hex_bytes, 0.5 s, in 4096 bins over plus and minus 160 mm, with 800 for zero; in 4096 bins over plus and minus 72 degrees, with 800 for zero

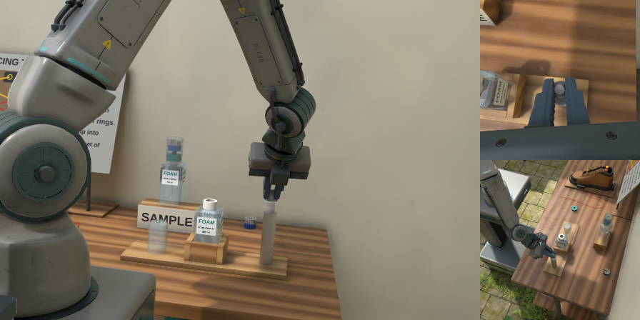R 83 231 992, -3 78 62, 100 0 5, 11. Base. Camera 396, 1 17 99, 100 -8 0

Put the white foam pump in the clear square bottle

B596E943383F8007AEFFF800800800
